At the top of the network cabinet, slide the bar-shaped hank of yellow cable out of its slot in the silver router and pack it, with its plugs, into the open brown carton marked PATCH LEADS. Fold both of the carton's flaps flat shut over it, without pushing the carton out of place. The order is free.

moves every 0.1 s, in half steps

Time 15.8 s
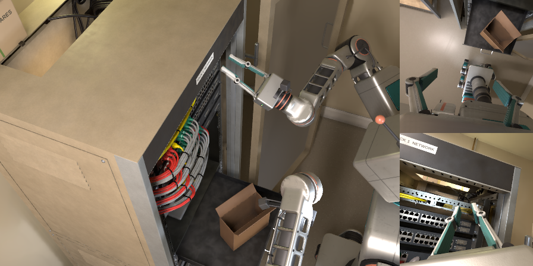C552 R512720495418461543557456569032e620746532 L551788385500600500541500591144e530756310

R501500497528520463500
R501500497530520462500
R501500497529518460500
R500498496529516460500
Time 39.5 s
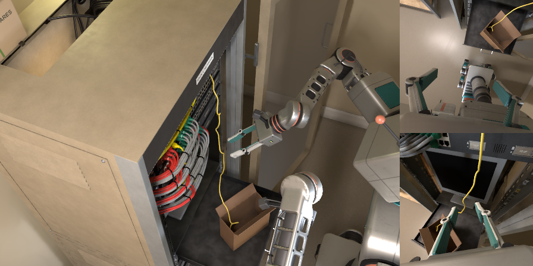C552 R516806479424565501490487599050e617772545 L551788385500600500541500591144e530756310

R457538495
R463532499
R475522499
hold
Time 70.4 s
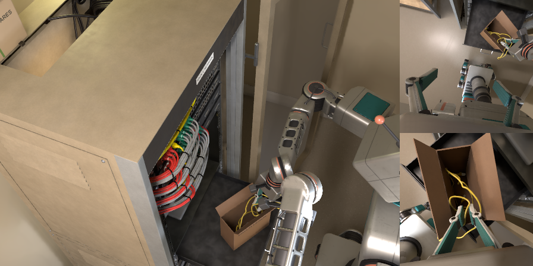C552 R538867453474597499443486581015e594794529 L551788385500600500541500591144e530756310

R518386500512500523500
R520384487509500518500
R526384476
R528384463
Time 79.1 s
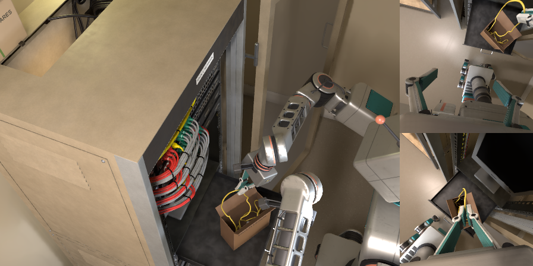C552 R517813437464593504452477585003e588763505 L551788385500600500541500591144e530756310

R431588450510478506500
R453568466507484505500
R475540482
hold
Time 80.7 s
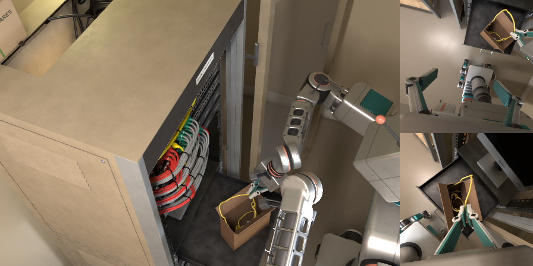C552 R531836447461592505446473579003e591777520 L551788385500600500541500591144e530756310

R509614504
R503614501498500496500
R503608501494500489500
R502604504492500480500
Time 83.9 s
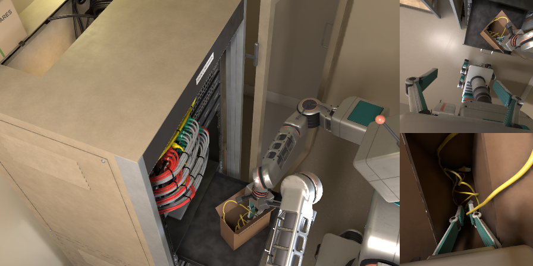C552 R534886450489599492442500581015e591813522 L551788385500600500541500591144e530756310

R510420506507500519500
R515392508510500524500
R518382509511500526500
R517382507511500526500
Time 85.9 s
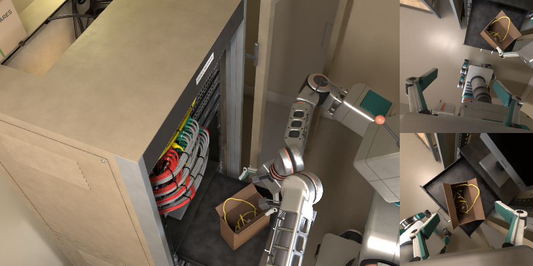C552 R532833444462592505445473579144e590777518 L551788385500600500541500591144e530756310

Re483578498
Re483582493
Re484582490
R496508502504506503460e485560483
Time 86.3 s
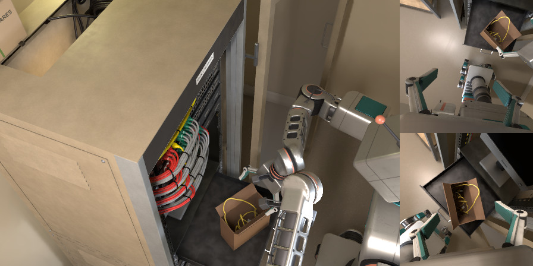C552 R532833444462592505445473579144e587789518 L551788385500600500541500591144e530756310

R489520506510520506460e483522471
R483530506516532510460e481486458
R481538507522540511460e478466448
R480540508523542513460
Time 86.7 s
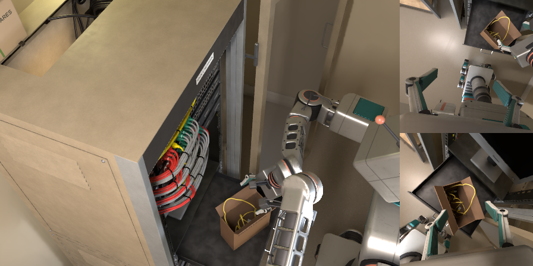C552 R530837445460590519461464585104e584791512 L551788385500600500541500591144e530756310

R480540510522544516460
R479538511521542519460
R480538510522542520460
R480538508521540523460
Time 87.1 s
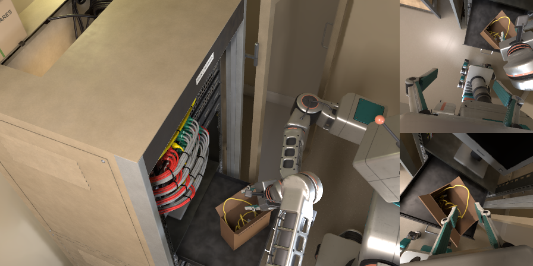C552 R526844446459582540485451586036e580784502 L551788385500600500541500591144e530756310

R480538510521540523471
R480538513518534522500
R480538517514526518500e488518455
R478540523508516512500e492532480
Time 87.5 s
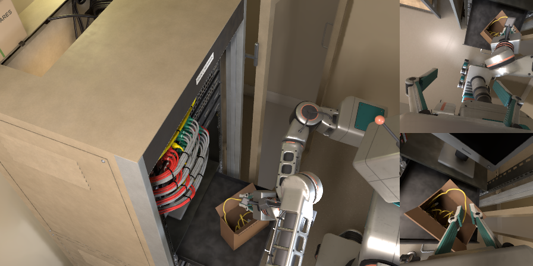C552 R523850449459573555507442581020e577782490 L551788385500600500541500591144e530756310

R478542527e495534498
R478538527e498530510
R482532523e498528514
R488522515e500522513
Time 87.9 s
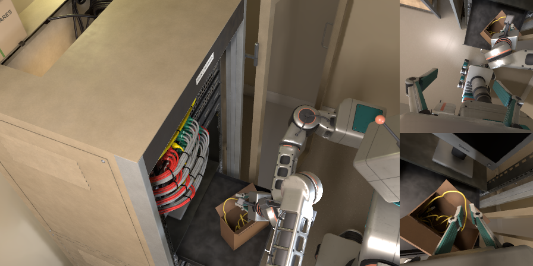C552 R520856453459571557510441580020e577787491 L551788385500600500541500591144e530756310

R494512510e499514507
hold
hold
R500500500500500500480
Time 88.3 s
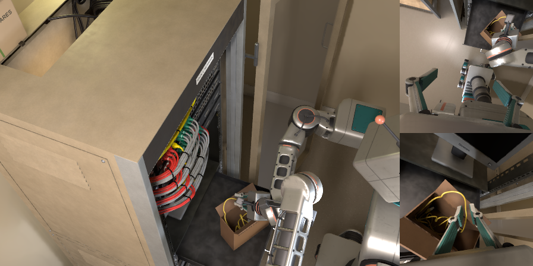C552 R519857454459571557510441580020e577789492 L551788385500600500541500591144e530756310

hold
hold
hold
hold
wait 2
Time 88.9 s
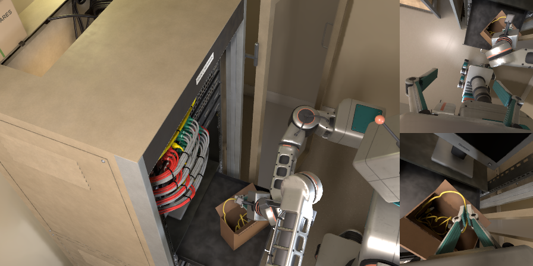C552 R519857454459571557510441580003e577789492 L551788385500600500541500591144e530756310

hold
R511484487
R521470476499498498500
R525466469494488492500
R522474473489478483500
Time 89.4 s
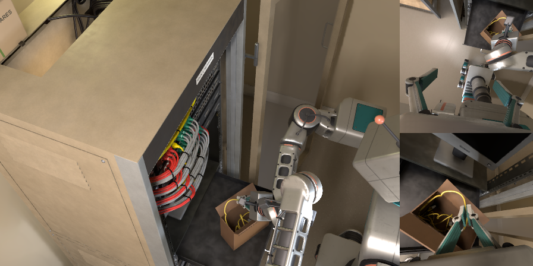C552 R522854451459572556508442581003e577785491 L551788385500600500541500591144e530756310

R517482480483468480500
R514488484482464478500
R514488484480460479500
R516490483478460480500
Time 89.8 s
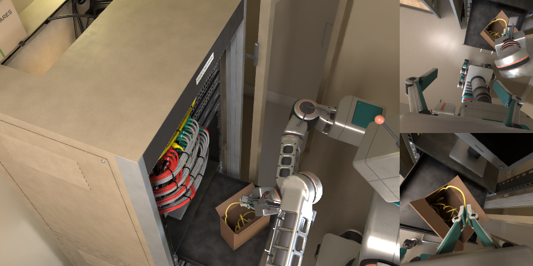C552 R524851447459582540486451586003e579789500 L551788385500600500541500591144e530756310

R514490484479458481500
R513492486478458484500
R511494487479458486500e524566555
R511500490479460486500
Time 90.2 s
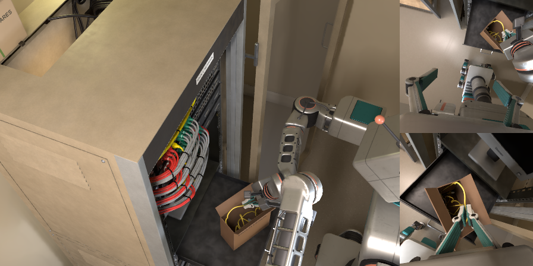C552 R526850445460589520462463585003e583797510 L551788385500600500541500591144e530756310

R512516492478466484500
R511534494478474480500
R509558500481484476500
R504574507484492472500
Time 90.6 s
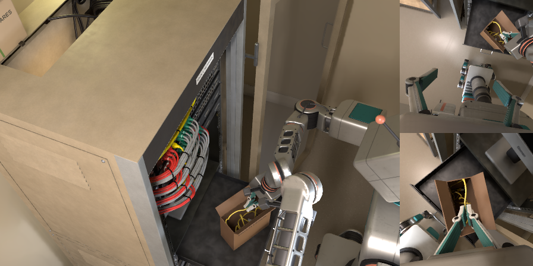C552 R528854444467594503445478581003e586808516 L551788385500600500541500591144e530756310

R503588510487496471500
R500592513487500471500
R503592514489500474500
R503586514491500478500
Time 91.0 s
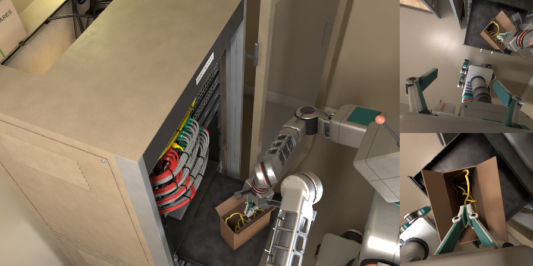C552 R528868446483598495442494581003e588818516 L551788385500600500541500591144e530756310

R506578512493500486500
R506572512
R508566512
R508562512500500500512
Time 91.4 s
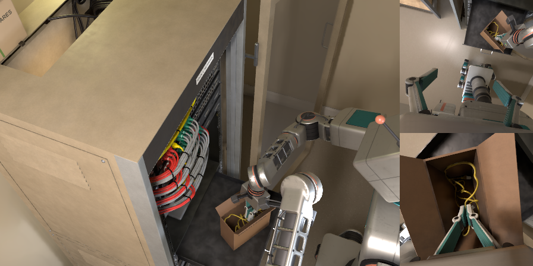C552 R529880448489599492441500581003e591826516 L551788385500600500541500591144e530756310

R506544508
hold
hold
hold
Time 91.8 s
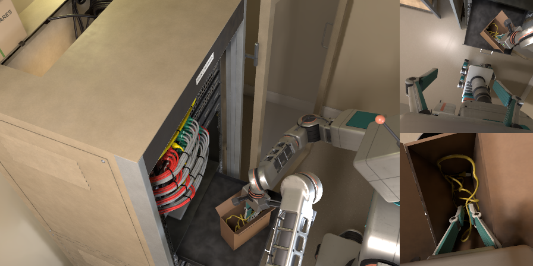C552 R530886449489599492441500581015e593830516 L551788385500600500541500591144e530756310

hold
R504464503
R509426504e489456513
R512392505e485432519
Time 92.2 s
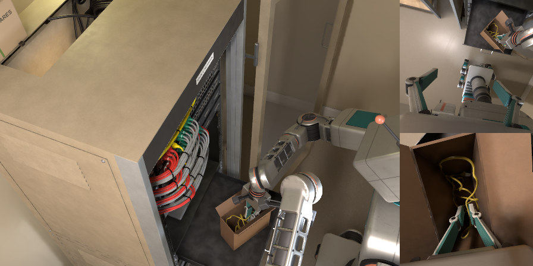C552 R531881449489599492441500581015e593827517 L551788385500600500541500591144e530756310

R515384503e485424519
R513390503504500507500
R512400501507500514500
R512412498511500526500
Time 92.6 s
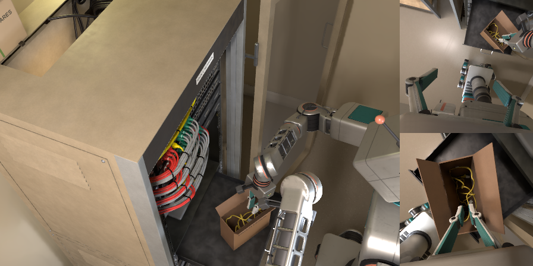C552 R533864449485599494442497581015e591816521 L551788385500600500541500591144e530756310

R510420497515500533500
R508426494517500536500
R504426491516500535540
R499420485513500525540
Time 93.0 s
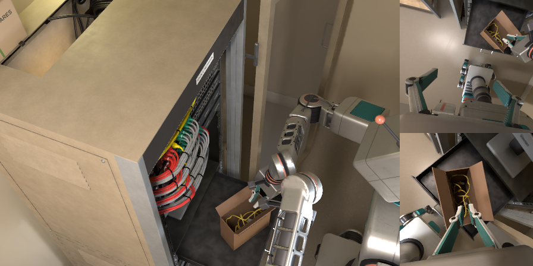C552 R534851449467594502444479580015e590806522 L551788385500600500541500591144e530756310

R494416480506500512540
R488410477502500504540e482430473
R487416475500500500540
R490438480500500500540
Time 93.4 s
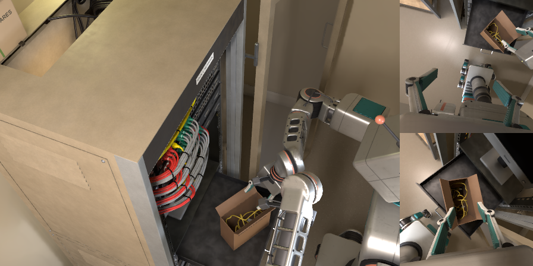C552 R533837445462592505445473579073e587795519 L551788385500600500541500591144e530756310

R494466489500500500540
R498488496500500500540
R500498500500500500532
hold
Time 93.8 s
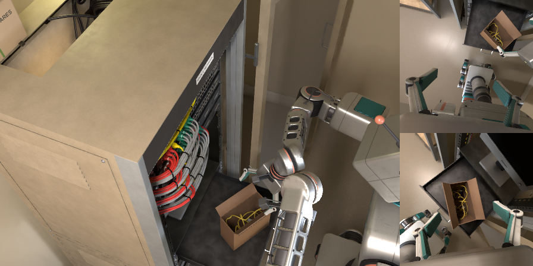C552 R532833444462592505445473579137e587791517 L551788385500600500541500591144e530756310

hold
R487540496506502490500
R473580491512504480500
R469606489515504477500
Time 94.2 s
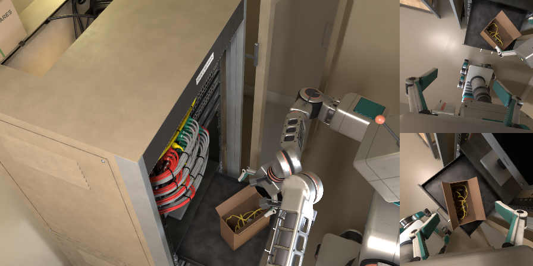C552 R531837444466594508445474579144e585793515 L551788385500600500541500591144e530756310

R475604490512504480500
R487588497
R493574504
R490554512
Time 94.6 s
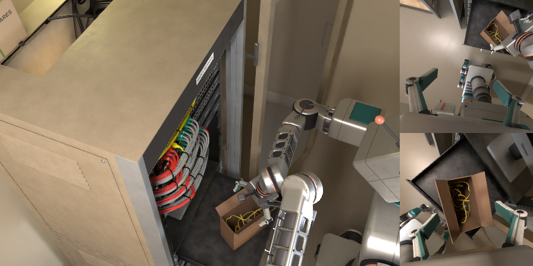C552 R527851443475596513444474579144e582800509 L551788385500600500541500591144e530756310

R483534520e506540508
R481520523496500497500
R484518522489500492500
R489524514478500484500
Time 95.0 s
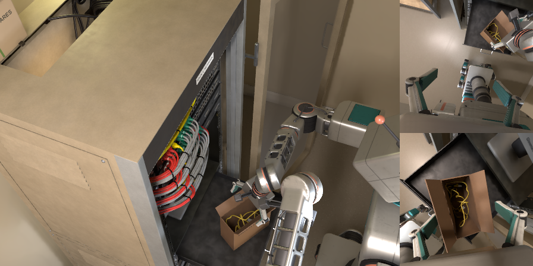C552 R525858446476596511444477579144e583806510 L551788385500600500541500591144e530756310

R497530506471500479500
R500532500471500479500
R502532499475500482500
R503522496
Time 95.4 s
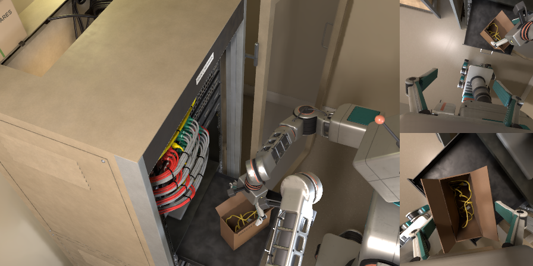C552 R524862447487599496442495581144e586813513 L551788385500600500541500591144e530756310

R502514499
R500504500497500499500
R500502500
hold
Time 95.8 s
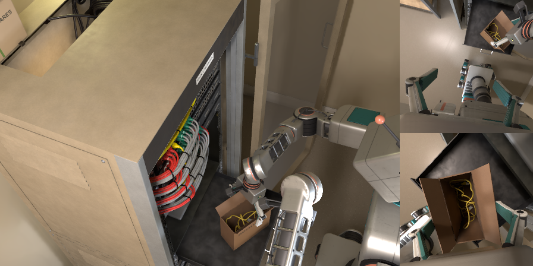C552 R525864446489599493442500581144e586815513 L551788385500600500541500591144e530756310

hold
R503492494
R508484489500500500480
R509478486
R509476491500500500460
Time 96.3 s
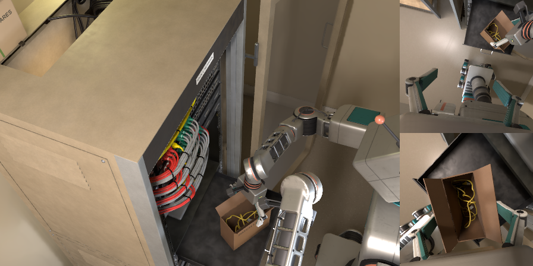C552 R525862445489599493442500581141e586814513 L551788385500600500541500591144e530756310

R506474495
R505474497499500498462
R500470500
R501468502500500500490
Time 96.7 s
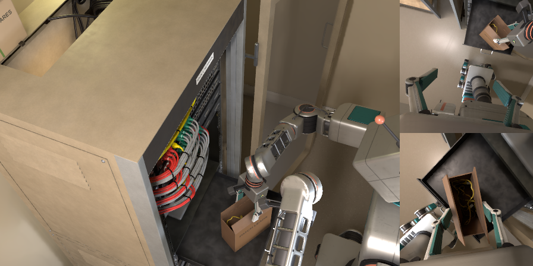C552 R526859444489599492442500582084e585811513 L551788385500600500541500591144e530756310

R501472502500500500480
R503476501500500500464
R501482502
R500486500500500500489
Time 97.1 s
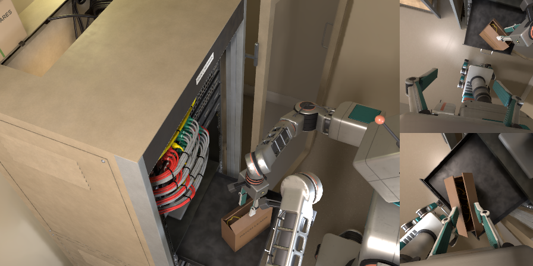C552 R526854445489599492442500582046e585807514 L551788385500600500541500591144e530756310

R500494500
R500504500
R500512500
R500516500
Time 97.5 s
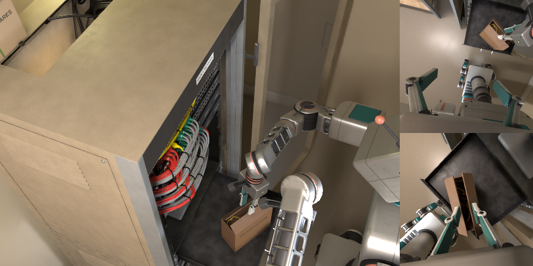C552 R526853445489599492442500581034e585807514 L551788385500600500541500591144e530756310

R500518500
R500520500
R500522500
R500522500
